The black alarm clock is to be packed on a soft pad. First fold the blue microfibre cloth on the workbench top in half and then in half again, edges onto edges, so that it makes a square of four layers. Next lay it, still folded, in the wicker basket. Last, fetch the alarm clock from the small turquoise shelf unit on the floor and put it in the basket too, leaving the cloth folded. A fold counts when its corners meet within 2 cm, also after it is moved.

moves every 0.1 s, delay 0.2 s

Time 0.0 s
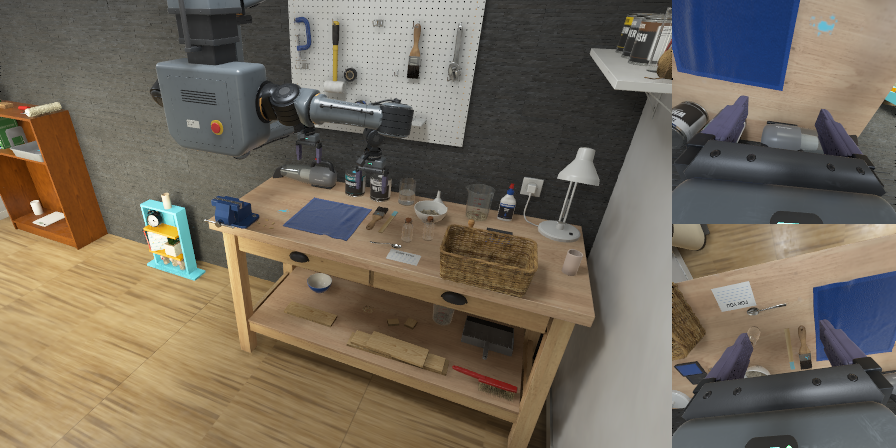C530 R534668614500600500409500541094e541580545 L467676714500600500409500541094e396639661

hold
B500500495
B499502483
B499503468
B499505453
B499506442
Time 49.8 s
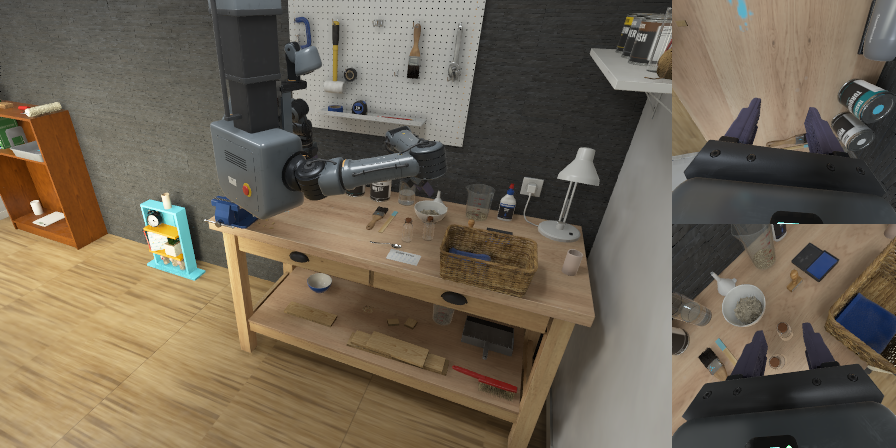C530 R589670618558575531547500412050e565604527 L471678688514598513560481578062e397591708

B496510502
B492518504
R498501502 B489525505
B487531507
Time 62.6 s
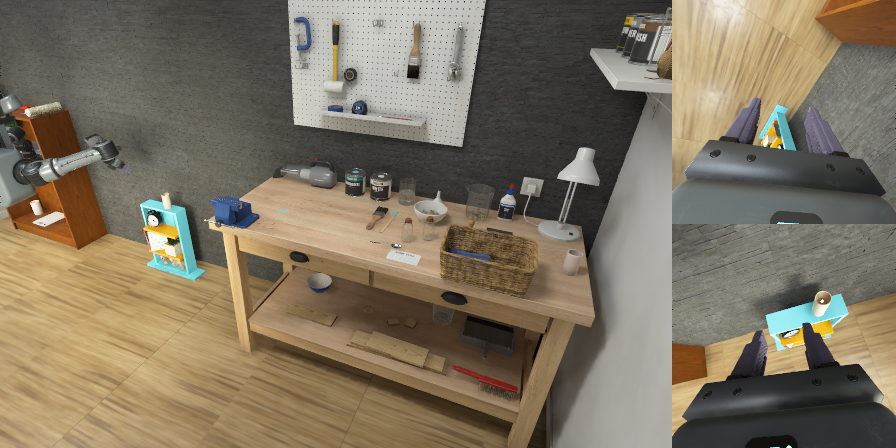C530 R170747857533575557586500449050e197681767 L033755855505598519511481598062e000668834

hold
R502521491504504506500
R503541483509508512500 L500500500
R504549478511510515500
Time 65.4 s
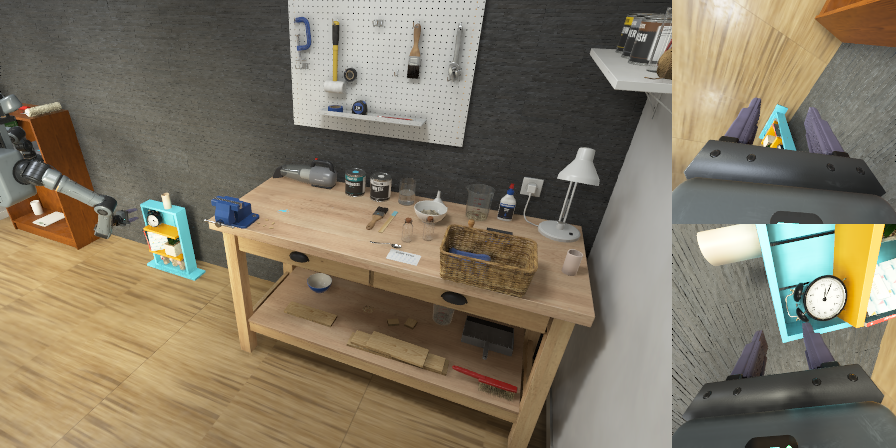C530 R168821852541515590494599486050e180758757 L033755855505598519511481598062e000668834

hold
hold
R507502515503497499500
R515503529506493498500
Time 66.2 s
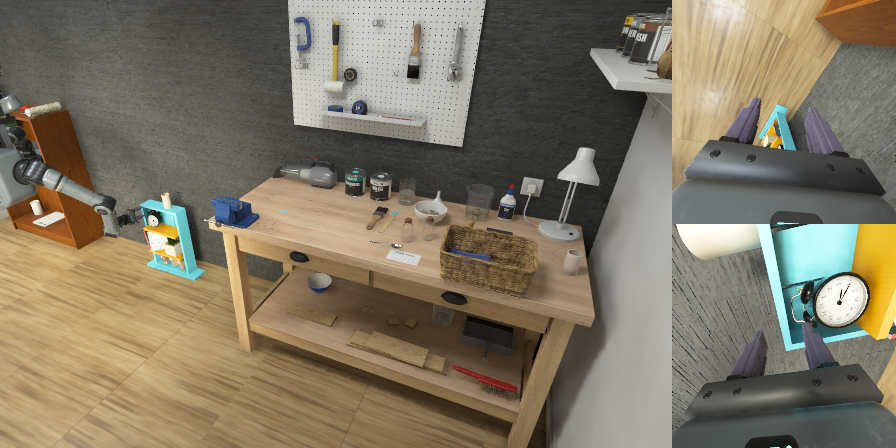C530 R175822866531504595498600496050e176760762 L033755856505598519511481598062e000668834

R508501521
R506500517501499500500
R505500516e491499512
R504500515
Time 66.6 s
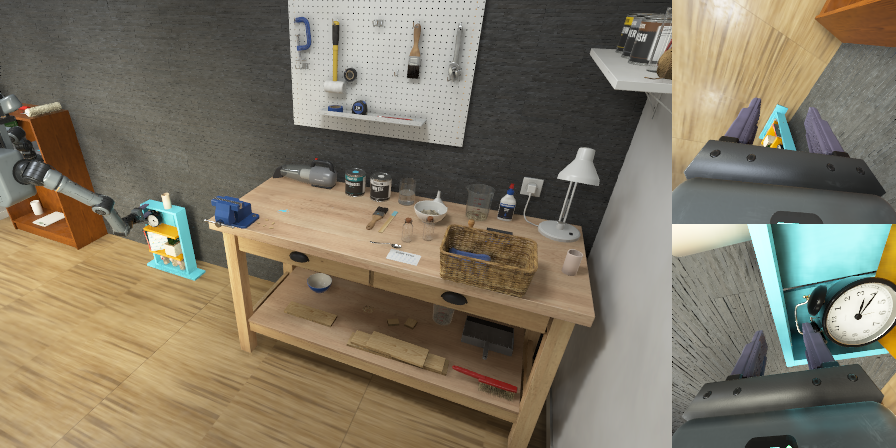C530 R179822875525500597500600500050e170762767 L033755855505598519511481598062e000668834

R504500515
R504500515
R503500515
R503500513
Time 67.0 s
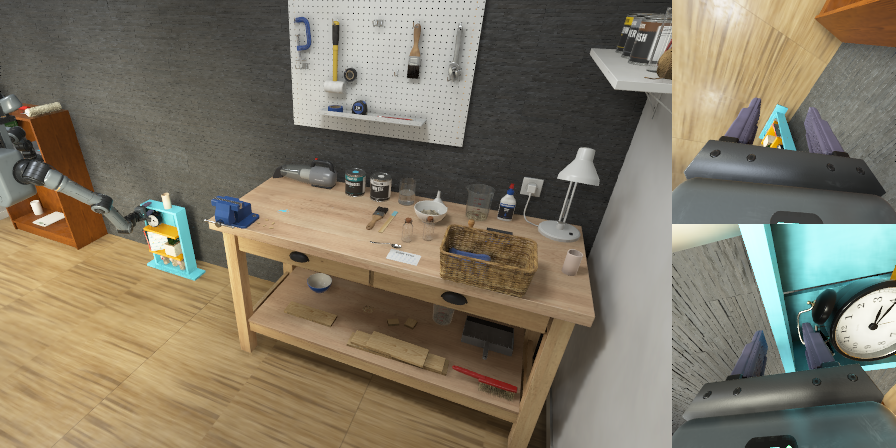C530 R181822881525500597500600500050e167762771 L033755855505598519511481598062e000668834

R503498508
R501495503
R501494499
R500494498
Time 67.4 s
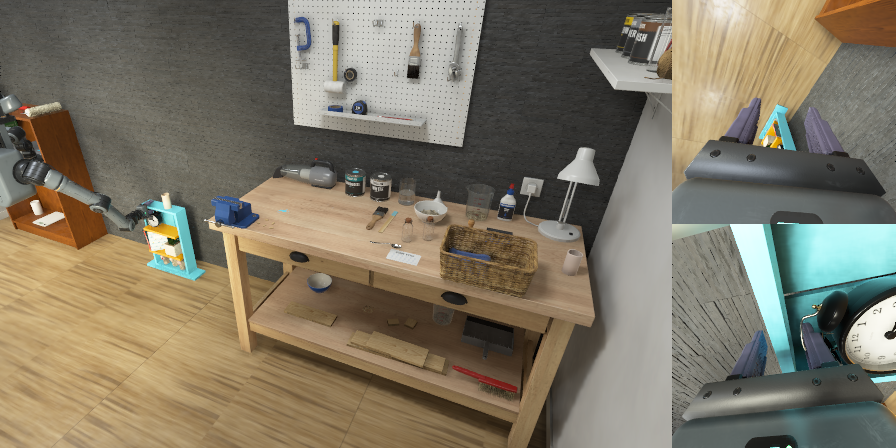C530 R182821886525500597500600500051e164763774 L033755855505598519511481598062e000668834

R499495495
R497497490
R496499486
R497500484
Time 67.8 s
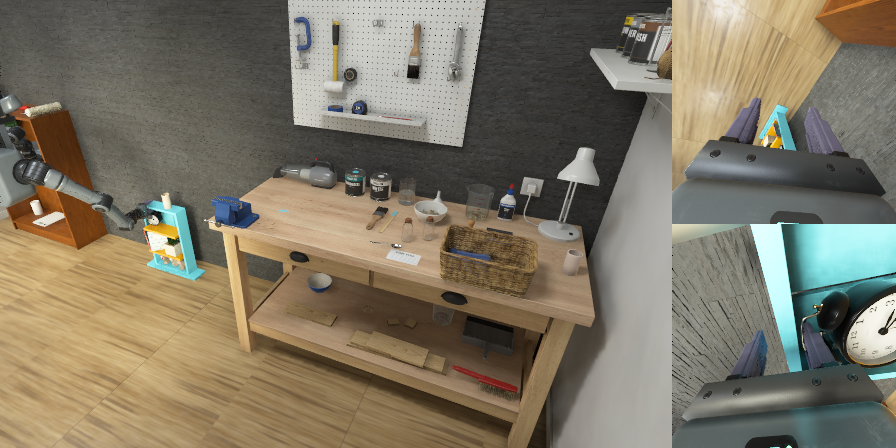C530 R181820883526500597500600500051e168761772 L033755855505598519511481598062e000668834

R496500482
R495500481
R495499479
R494499479500500500460
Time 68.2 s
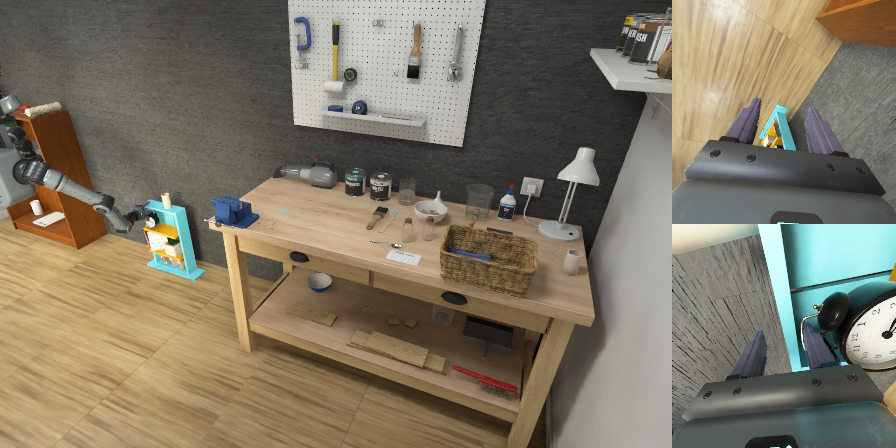C530 R179820875526500597500600500051e173760767 L033755855505598519511481598062e000668834

R495500481500500500460e507497493
R496501484500500500460
R497502489
R498503492501500500460
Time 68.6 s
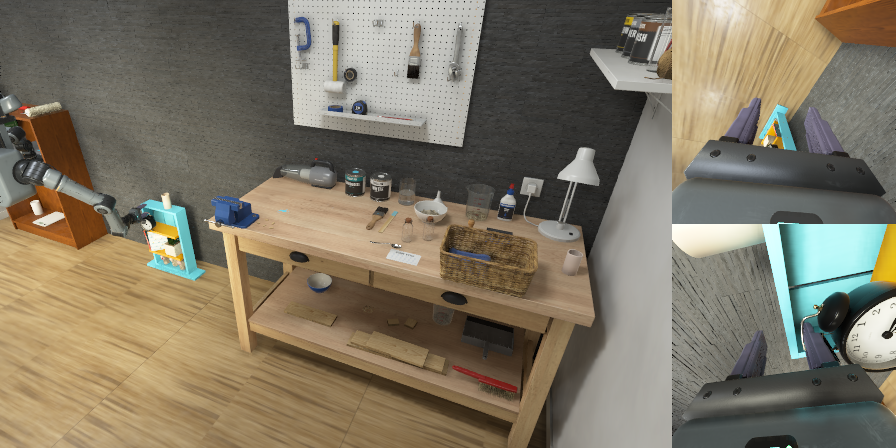C530 R177820867526501597500600499049e176759763 L033755855505598519511481598062e000668834

R498503493501500500465
R498503494
R499503494
R499502494
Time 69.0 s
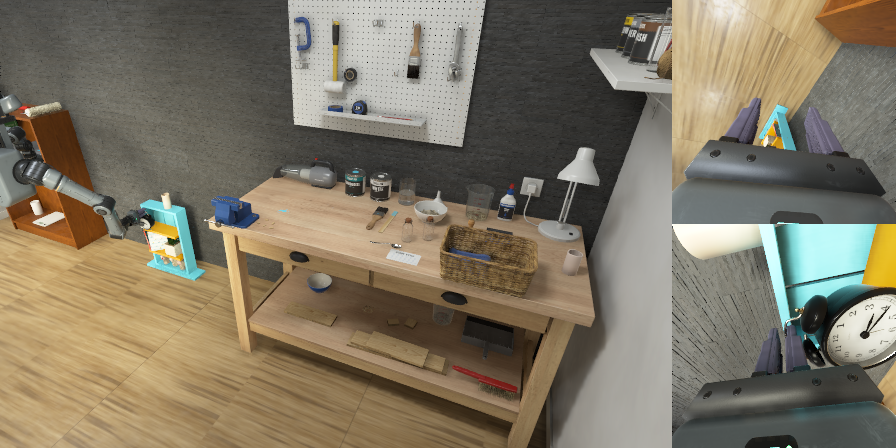C530 R176822863526500597500600500012e176760761 L033755855505598519511481598062e000668834

R499501496
hold
hold
hold
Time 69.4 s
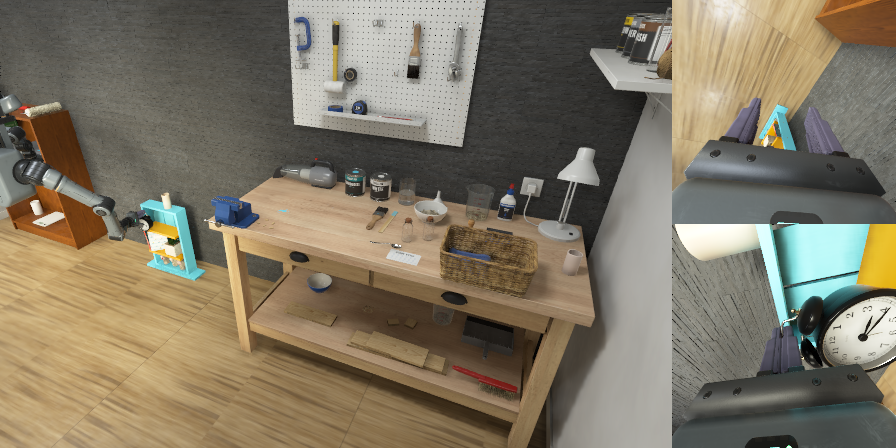C530 R176822861526500597500600500003e176760760 L033755855505598519511481598062e000668834

hold
R501500500
R502499500
R502499500
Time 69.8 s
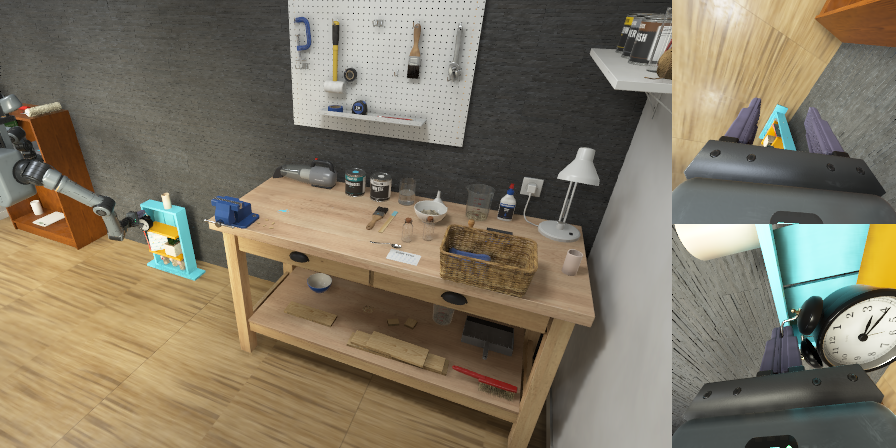C530 R176822862526500597500600500003e175760760 L033755855505598519511481598062e000668834

hold
R501499500
hold
hold
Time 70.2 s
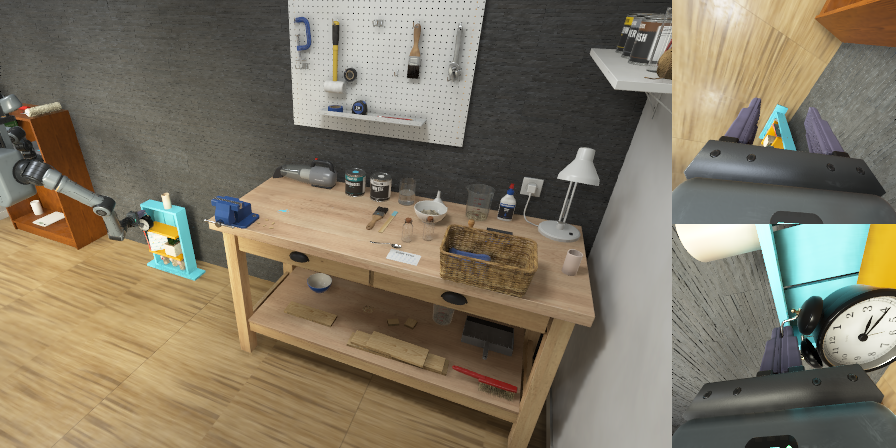C530 R176822861526500597500600500003e176760760 L033755855505598519511481598062e000668834

R500492496497500501500
R498480489491499502500
R500472482486498503500
R504470477483497503500
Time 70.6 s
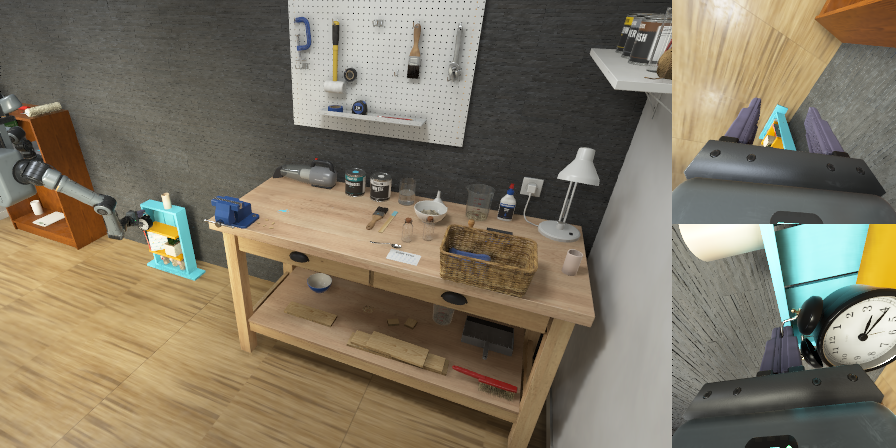C530 R175818859525507596498600493003e183754757 L032755855505598519511481598062e000668834

R506469474480495504500e543438468
R508469471477493505500
R508468473477494505500
R507465478479496504500
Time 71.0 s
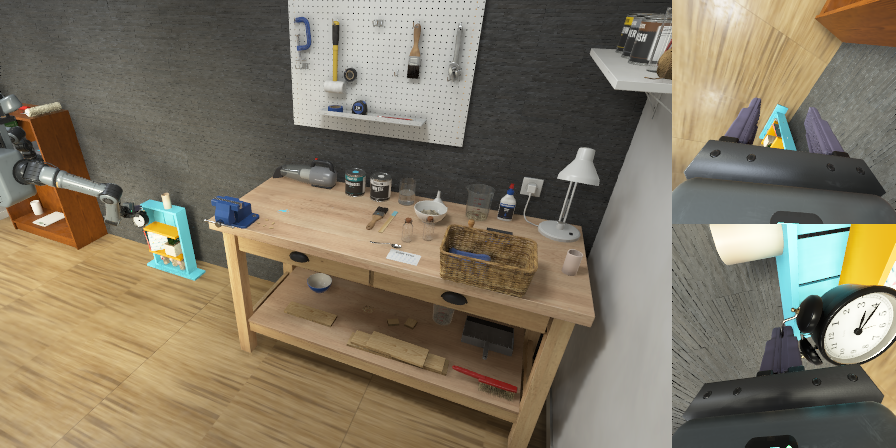C530 R177807850520532593494595468003e198735748 L033755855505598519511481598062e000668834

R503463486482498504500
R500461495486502504500
R497459504489505503500
R494457510492508502500
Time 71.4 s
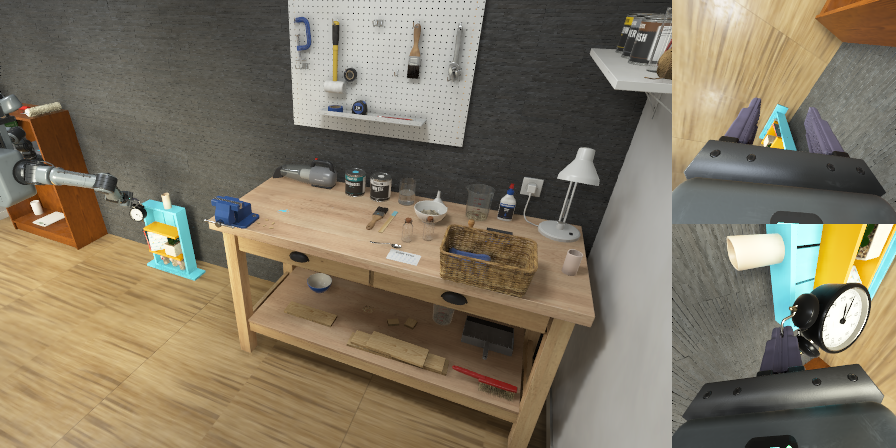C530 R179789841513560579489580441003e206710728 L033755855505598519511481598062e000668834

R493456515494510501500
R491455519496512501500e500490542
R491454522497513501500e498487553
R491453523497513501500e493482560
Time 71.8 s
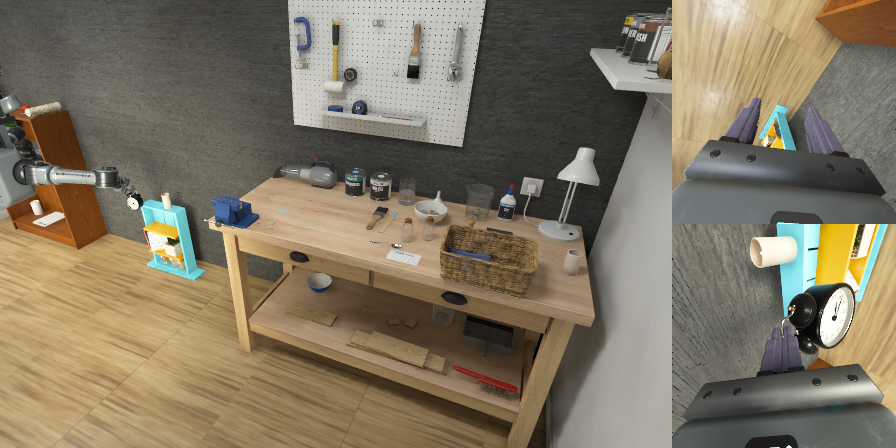C530 R176771847522568570479573435003e206706738 L033755855505598519511481598062e000668834

R491453522497513501500e489477562
R490452521497513501500e482465558
R493464515498510501500e484466540
R498483507
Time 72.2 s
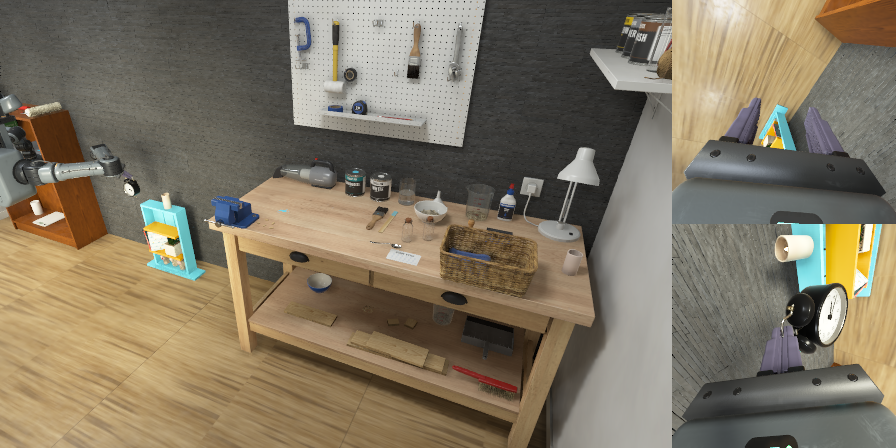C530 R171751856533571562466570437003e201695763 L033755855505598519511481598062e000668834

hold
hold
hold
hold
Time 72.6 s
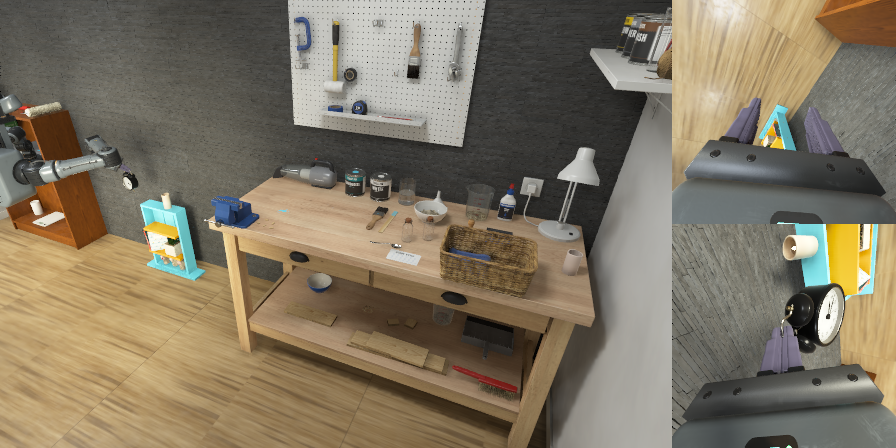C530 R171747857535572560463569438003e199691767 L033755855505598519511481598062e000668834

hold
R499500502
hold
hold
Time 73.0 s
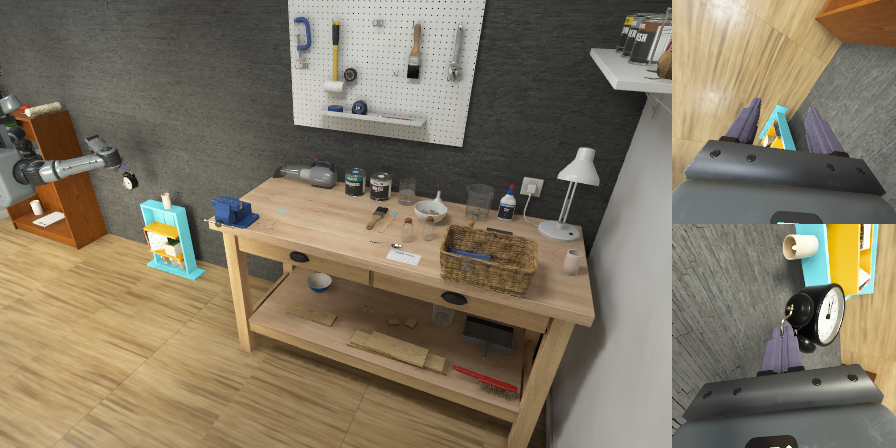C530 R171747858535572560463569438003e199691767 L033755855505598519511481598062e000668834

hold
R501498500 L500499500
R501495500e499495501 L500496500e500496500
R500492500e499491501 L500493500e500492500
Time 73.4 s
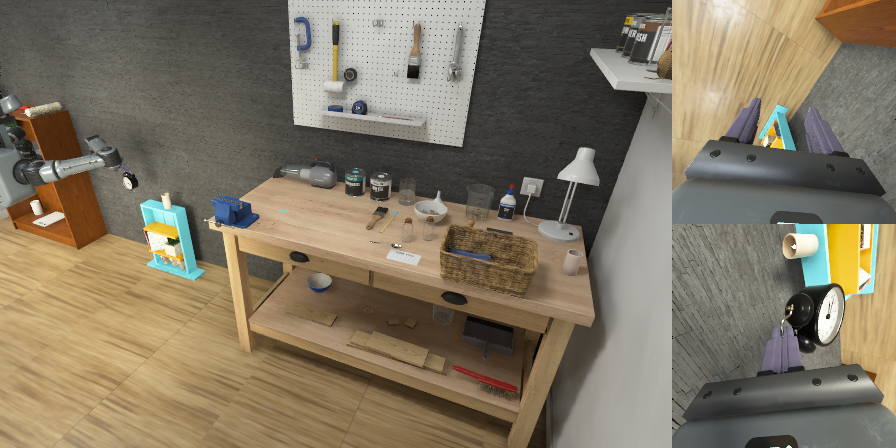C530 R171747858535572560463569438003e199691767 L033755855505598519511481598062e000668834

R500489500e499488501 L501489501e500489500
R500485500e500485501 L501486500e500486501
R500481500e500482501 L500482500e500482501
R500479500e500479501 L500480500e500479500
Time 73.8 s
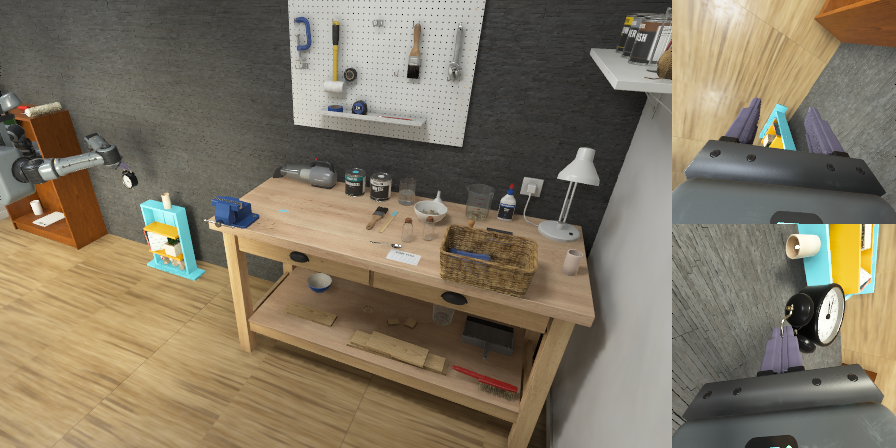C530 R170742858535572560463569438003e199686767 L033750855505598519511481598062e000663834

R500477500e499478501 L500477501e500478499
R500473500e499477501 L500473500e499477498
R500474500e499478501 L500475500e499478499
R500478500e500479501 L500479500e500479500
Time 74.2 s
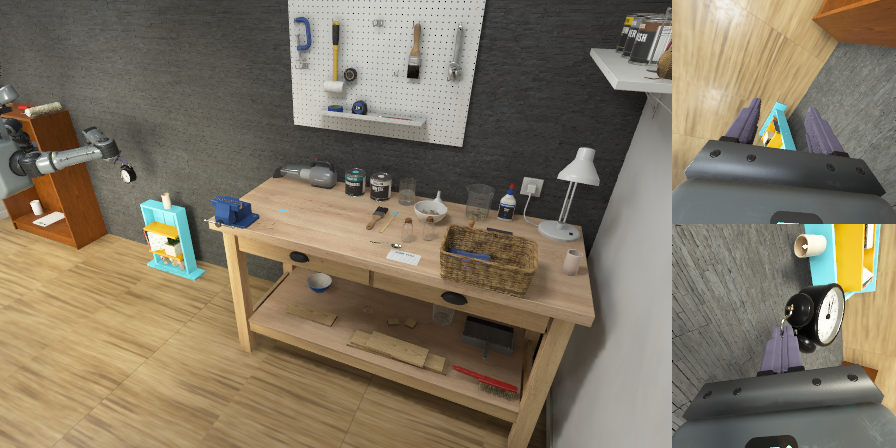C530 R170732858535572560463569438003e199676767 L033740855505598519511481598062e000654833

R501479500e500479501 L500479500e500479500
R501479500e500478501 L500479500e500479500
R500478500e499478501 L500479500e500479500
R500478500e499479501 L500480500e500479500
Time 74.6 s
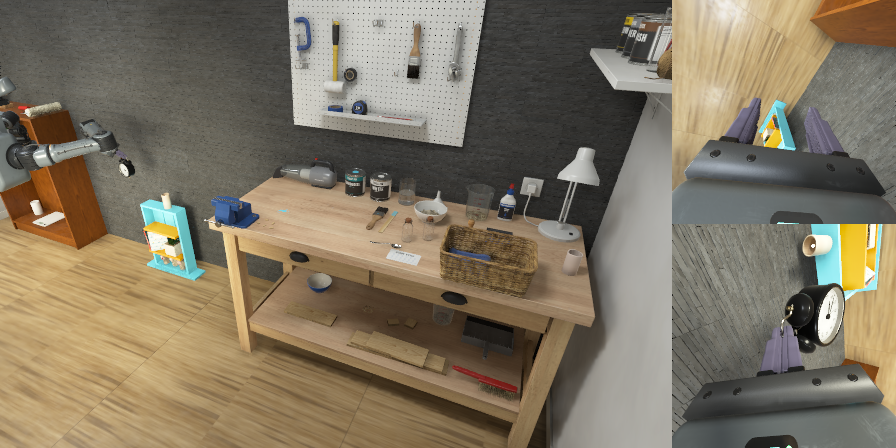C530 R171722858535572560463569438003e199667767 L033730855505598519511481598062e000644833

R500479500e500480501 L500480500e500480500
R500479500e500479501 L500479501e500480500
R500480500e500479501 L500480501e500480500
R500478500e499479501 L501479500e500479500
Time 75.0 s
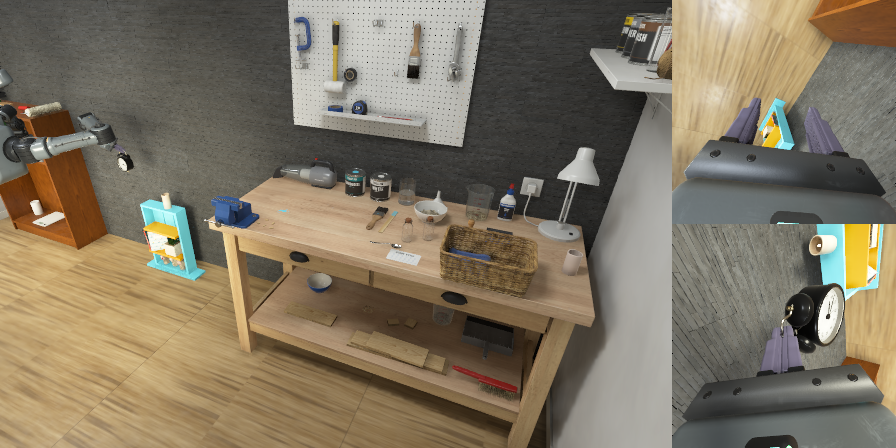C530 R171714858535572560463569438003e199660767 L033722855505598519511481598062e000637833

R500479500e500480501 L501480500e501480500
R500480500e500480501 L500481500e500480500
R500481500e500480501 L500481500e500480500
R500480500e500480501 L500481500e500480500
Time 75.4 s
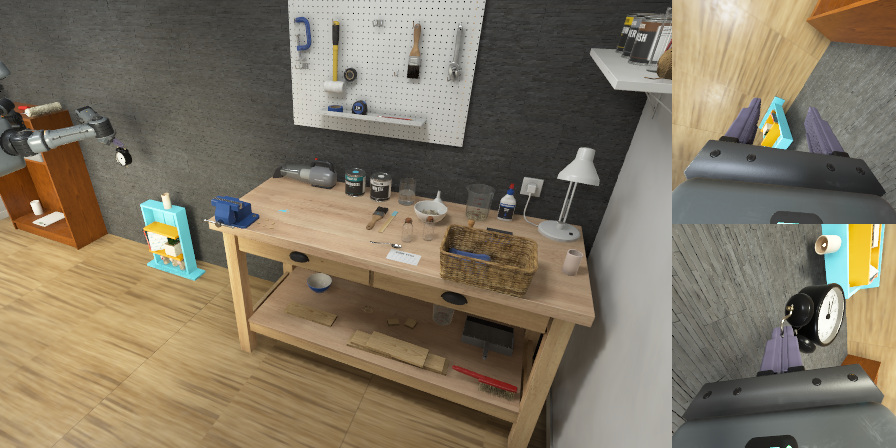C530 R170704858535572560463569438003e199648767 L033712855505598519511481598062e000626833

R501478500e500480501 L500480500e500480500
R501479500e500479501 L500479500e500480500
R500479500e500479501 L500479500e500480500
R500479500e499480501 L500480500e500480500
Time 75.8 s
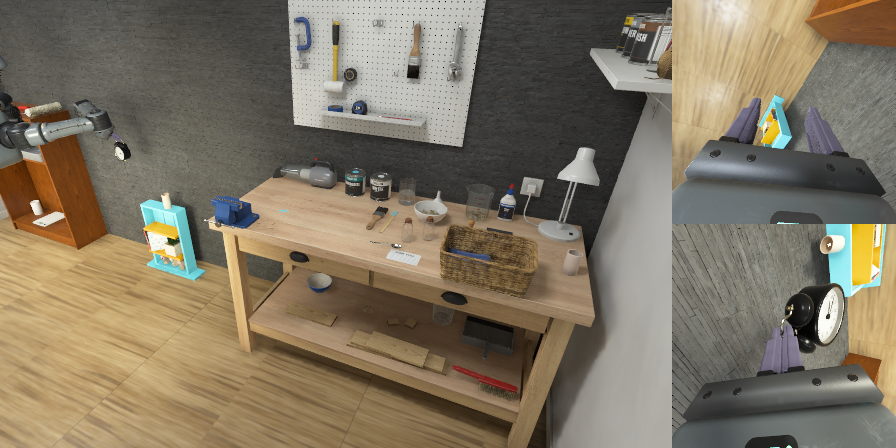C530 R171695858535572560463569438003e199639767 L033703855505598519511481598062e000617833

R500479500e499480501 L500480500e500480500
R500479500e499479501 L500479500e500479500
R500478500e500478501 L500479501e500479500
R500479500e500479501 L500480501e500479500
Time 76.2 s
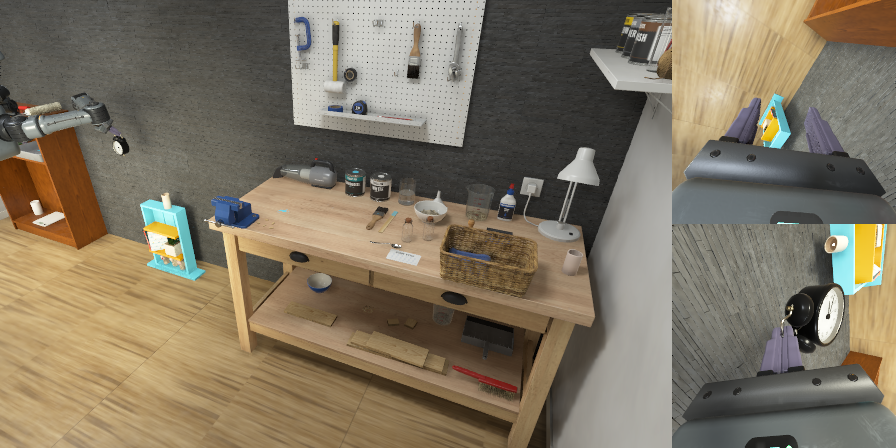C530 R171687858535572560463569438003e199633767 L033695855505598519511481598062e000610833

R500479500e500479501 L500480500e500479500
R500478500e500478501 L501479500e500479500
R500479500e500479501 L501479500e500480500
R500480500e500480501 L500480500e500480500
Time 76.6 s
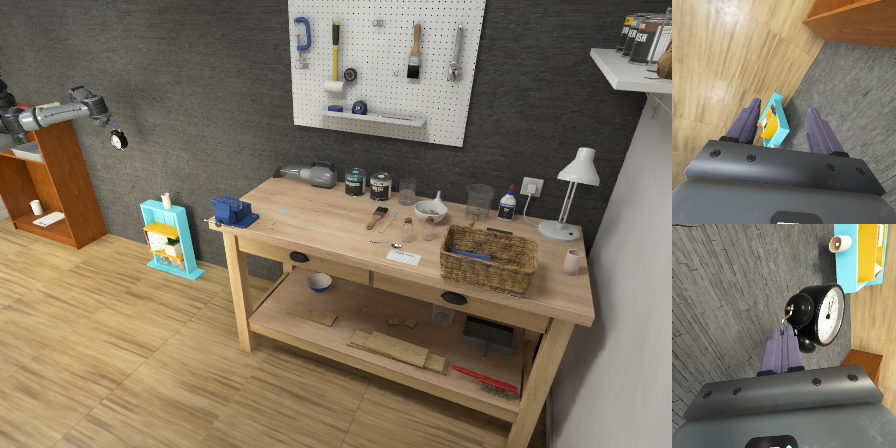C530 R170676858535572560463569438003e199621767 L033685855505598519511481598062e000598833

R500479500e500480501 L500480500e500479500
R501479500e500479501 L500480500e500479500
R501480500e500479501 L500480500e500480500
R500482500e500480501 L500483500e500481501
